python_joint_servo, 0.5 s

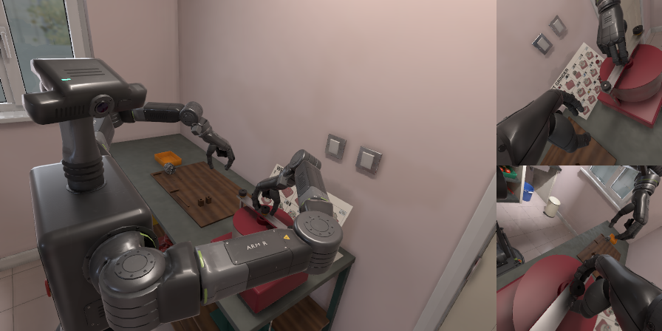R joints 91 17 -84 68 120 -77 -60, 492 10 286, 0 0 -100, -31 95 0, 39, tips 15 20 124, 24 73 126, 6 73 125, -10 40 65, -21 39 57. L joints 122 65 -110 111 94 -58 18, 462 256 347, 0 0 -100, -88 48 0, 41, tips 15 -19 124, 24 -75 126, 7 -75 125, -10 -40 66, -22 -39 60. Torso joints 382. Base. Camera -61 -550 812, 58 70 -43, 79 -60 8
right.servo_j([1.585, 0.305, -1.457, 1.183, 2.086, -1.344, -1.041])
right.gripper.move(0.039)
right.move_thumb(0.015, 0.020, 0.124)
right.move_index(0.024, 0.073, 0.126)
right.move_middle(0.006, 0.073, 0.125)
right.move_ring(-0.010, 0.040, 0.065)
right.move_little(-0.021, 0.039, 0.057)
left.servo_j([2.129, 1.143, -1.925, 1.939, 1.649, -1.017, 0.308])
left.gripper.move(0.041)
left.move_thumb(0.015, -0.019, 0.124)
left.move_index(0.024, -0.075, 0.126)
left.move_middle(0.007, -0.075, 0.125)
left.move_ring(-0.010, -0.040, 0.066)
left.move_little(-0.022, -0.039, 0.060)
torso.move(0.382)
base.move(0.000, 0.000, 0.000)

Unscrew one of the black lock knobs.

right.servo_j([1.788, 0.468, -1.741, 1.644, 1.644, -0.848, 0.196])
right.gripper.move(0.038)
right.move_index(0.024, 0.073, 0.125)
right.move_middle(0.006, 0.072, 0.125)
right.move_little(-0.021, 0.039, 0.059)
left.servo_j([2.128, 1.145, -1.926, 1.936, 1.650, -1.016, 0.303])
left.move_index(0.024, -0.074, 0.126)
left.move_ring(-0.010, -0.040, 0.067)
left.move_little(-0.021, -0.040, 0.060)
